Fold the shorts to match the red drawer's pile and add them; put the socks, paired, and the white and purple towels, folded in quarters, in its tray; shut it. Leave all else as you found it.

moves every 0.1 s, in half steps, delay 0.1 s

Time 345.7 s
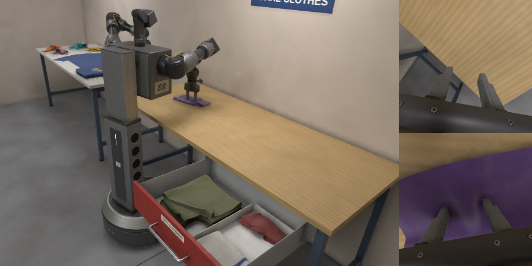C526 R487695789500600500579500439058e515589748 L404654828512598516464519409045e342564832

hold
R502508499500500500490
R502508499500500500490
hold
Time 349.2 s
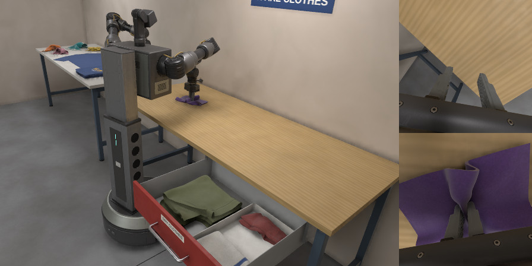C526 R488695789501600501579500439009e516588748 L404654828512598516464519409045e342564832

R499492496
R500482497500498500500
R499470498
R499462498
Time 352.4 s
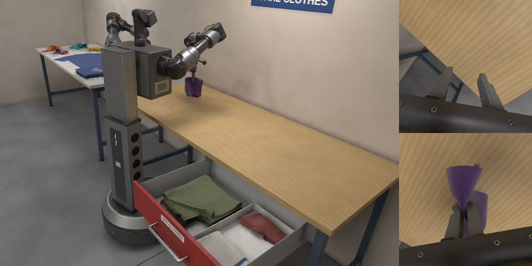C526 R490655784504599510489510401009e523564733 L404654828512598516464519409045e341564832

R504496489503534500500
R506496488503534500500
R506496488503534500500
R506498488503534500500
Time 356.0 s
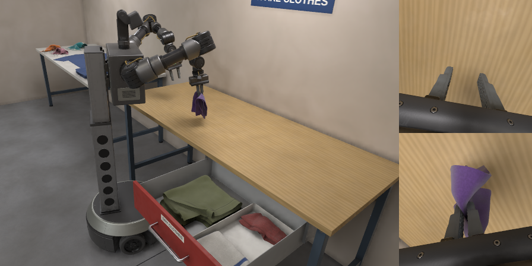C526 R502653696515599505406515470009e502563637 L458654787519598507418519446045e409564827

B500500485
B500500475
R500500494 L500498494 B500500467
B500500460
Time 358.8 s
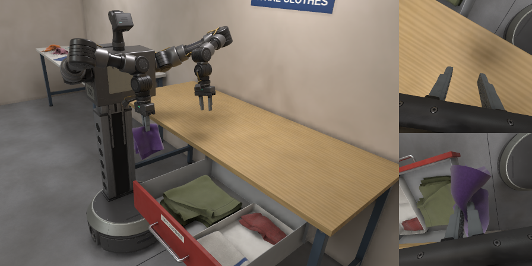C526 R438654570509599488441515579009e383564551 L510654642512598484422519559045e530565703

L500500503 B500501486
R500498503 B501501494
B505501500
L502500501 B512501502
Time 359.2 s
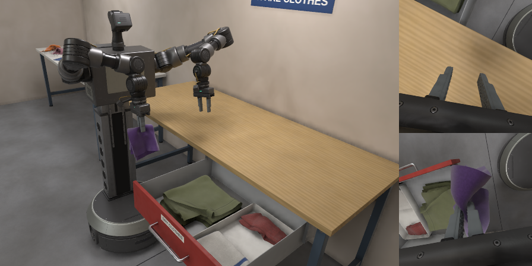C526 R435653568509599488443515581009e378564551 L508654637512598484424519562045e531565696

B521501501
B529501499
B537500497
B544500497
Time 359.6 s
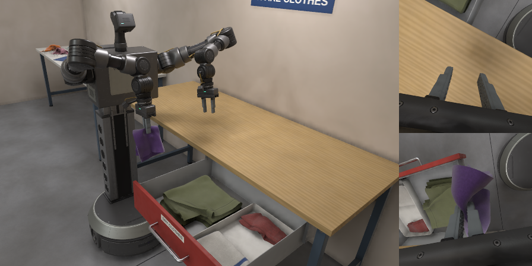C526 R443653562509599488442515580009e385563545 L515654633512598484423520560045e535565693

B551500499
L500500500 B557500501
R504502498 B562499501
B566499502
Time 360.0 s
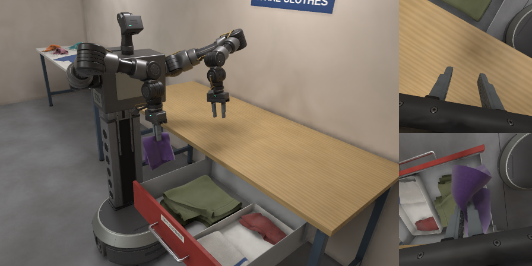C526 R457653545509599488441515579009e399564528 L529654616512598484422519559045e547565678

B570499504
B572499506
B572499507
B571500508
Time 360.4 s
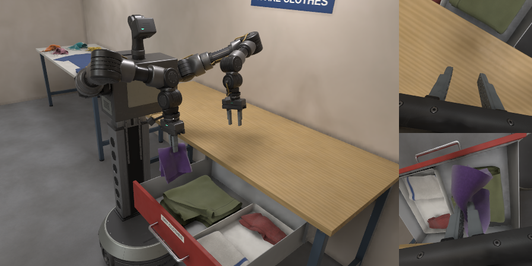C526 R480654518509599488439515578009e424564498 L550655591512598484421519558045e569565651

B571500509
B567500508
B565500508
B561500508
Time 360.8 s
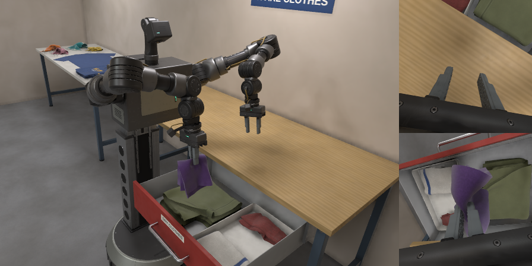C526 R498654499509599488438515577009e440564481 L567655574513598485420519556045e582565637

B555500507
B550500507
B542500506
B534500504
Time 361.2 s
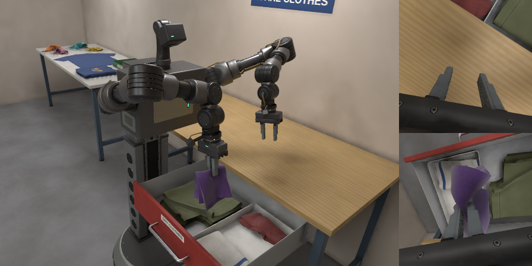C526 R515654483510599489437515576009e458564462 L582655558513598485418519555045e597565621

B526499503
R496496505498498499500 B518499503
B510499503
R497498503
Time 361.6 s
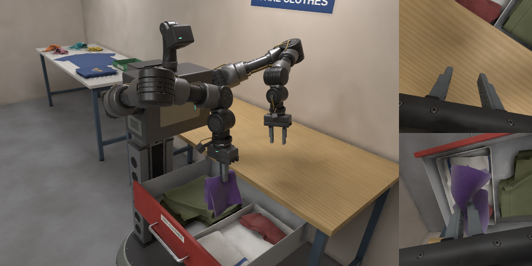C526 R522654475510599488436515575009e467564453 L589655551513598485418519554045e605565613

R497498503
hold
hold
hold
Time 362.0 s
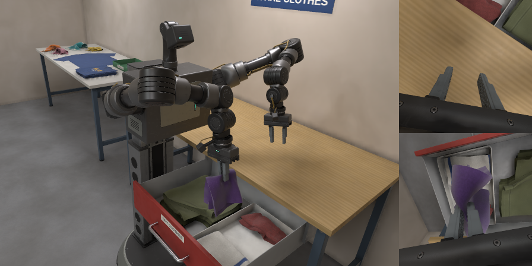C526 R522654476510599488435516575009e468564453 L589654552513598485418519554045e605565613

B500500500
hold
hold
hold
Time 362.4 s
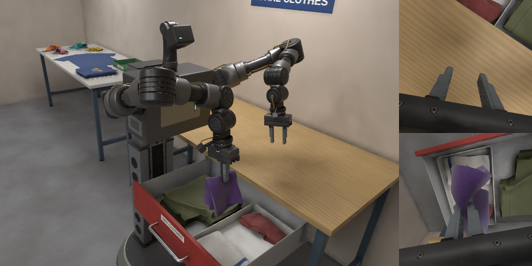C526 R522654476510599488435516575009e468564453 L589654552513598485418519554045e605565613

hold
hold
hold
hold
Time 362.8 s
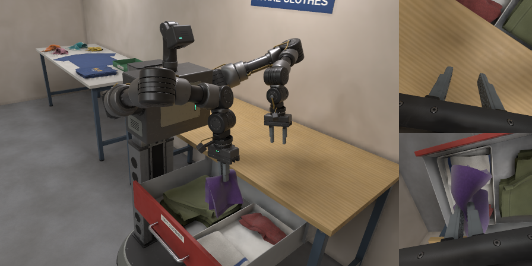C526 R522654476510599488435515575009e468564453 L589654552513598485418519554045e605565613

hold
hold
hold
hold
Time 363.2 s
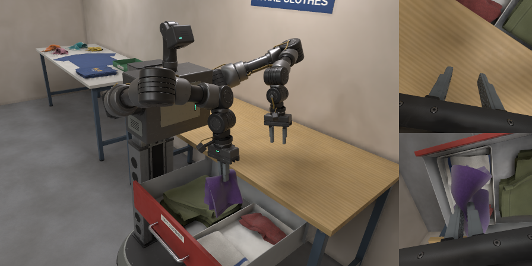C526 R522654476510599488435516575009e468564453 L589654552513598485418519554045e605565613

hold
hold
hold
B500500508
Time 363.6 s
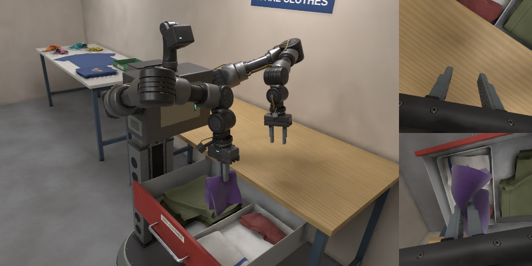C526 R522654476510599488435516575009e468564453 L589654552513598485418519554045e605565613

B500500525
L500500503 B500500543
R503498506 B500500554
R504498507 L501500507 B500500555
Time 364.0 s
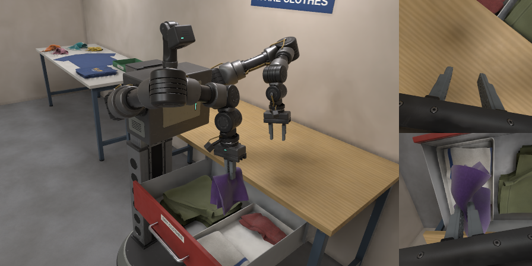C526 R531654481511599489429515569009e476564454 L590654563515598487414519547045e603565622

L501500504 B500500546
R497500497500498500500 B500500530
L498498494
R495500494 L497498492
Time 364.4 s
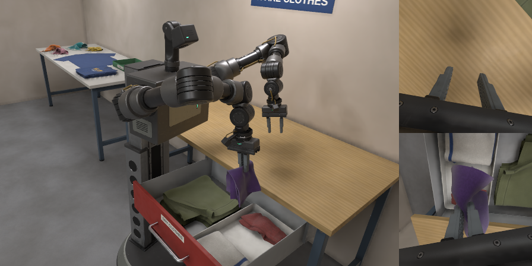C526 R543654492512599490422516560009e493564458 L592655580516598488409519536045e595565642

hold
hold
hold
hold
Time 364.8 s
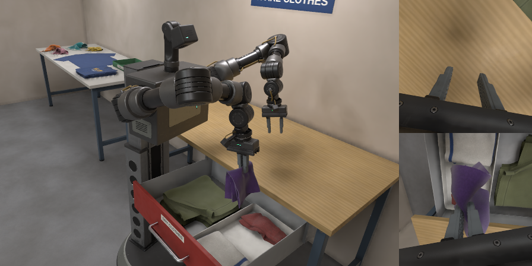C526 R542654491512599491422515560009e493564457 L592654579516598488409519536045e596565642

hold
hold
hold
hold
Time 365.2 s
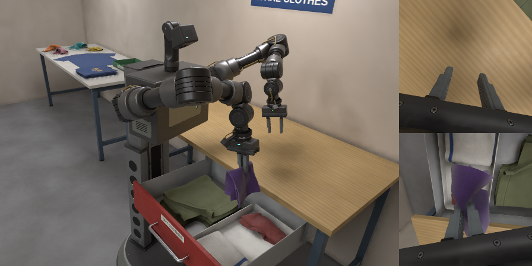C526 R542654491512599490422515560009e493564457 L592654579516598488409519536045e596565642

hold
hold
hold
hold
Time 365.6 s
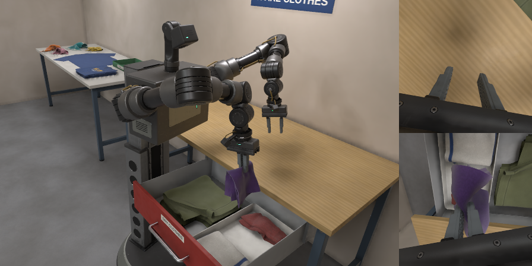C526 R542654491512599490422516560009e493564457 L592654579516598488409519536045e596565642

hold
hold
hold
hold
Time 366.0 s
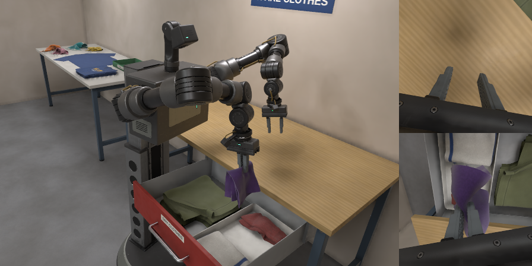C526 R542654491512599490422516560009e493564457 L592654579516598488409519536045e596565642

hold
hold
hold
hold
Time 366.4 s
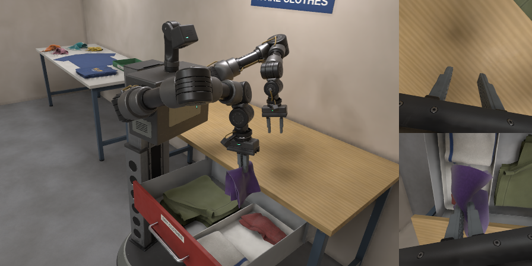C526 R542654491512599490422515560009e493564457 L592654579516598488409519536045e596565642

hold
hold
hold
R487520525500504500500
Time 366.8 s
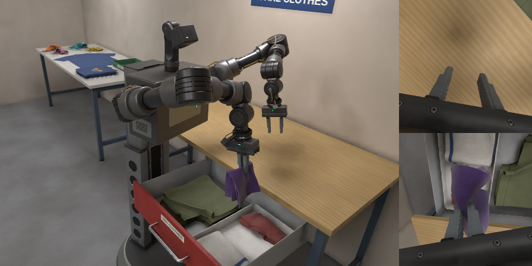C526 R542654491512599490422515560009e493564457 L592654579516598488409519536045e596565642

R474538552501510502500
R468548564501512502500
R470546560501514502500
R471546557501514502500
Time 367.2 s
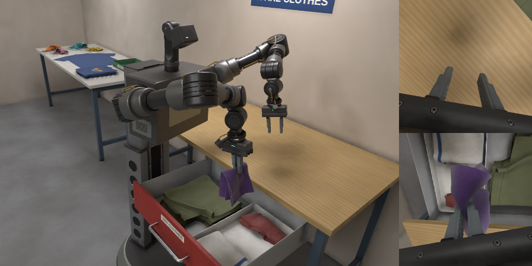C526 R536662502511599490427515567009e500569462 L592654579516598488409519536045e596565642

R470546553501514502500
R472544549501514502500
R474542545501514502500e533526533
R474542542503514500500e530526533
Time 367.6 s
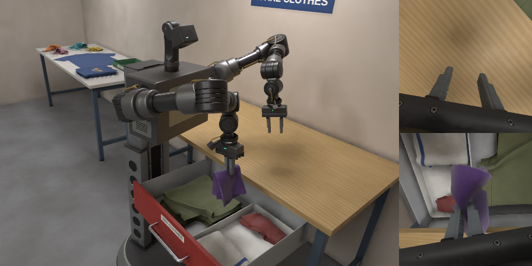C526 R532670512509599489433514573009e506574467 L592654579516598488409519536045e596565642

R475540537503514500500
R474538532501510502500
R473538531501506502500
R474538532
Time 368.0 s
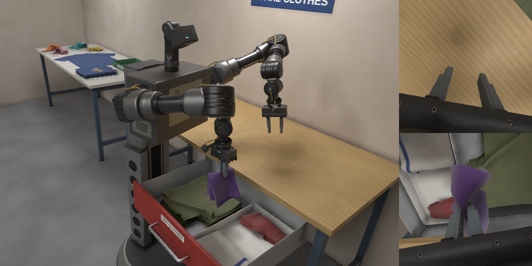C526 R526679519508599490438513578009e512580474 L592654579516598488409519536045e596565642

R476538531503502500500
R478536527
R481534522502502503500
R486534518
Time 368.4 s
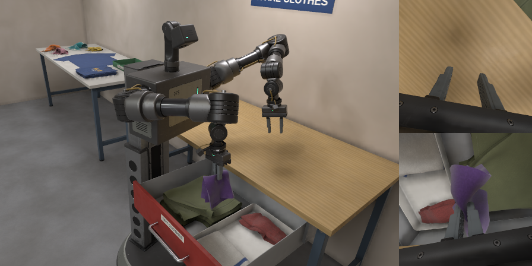C526 R522687525507599491439512578009e516587479 L592654579516598488409519536045e596565642

R491532512503502500500
R495532504
R499534498
R502530496
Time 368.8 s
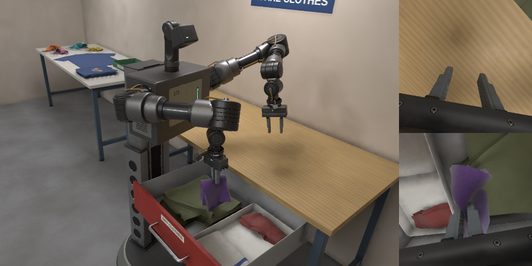C526 R520694527506599492439510578009e518594480 L592654579516598488409519536045e596565642

R504526495
R507518492501500502500
R509512488502502503500
R514508482504502502500
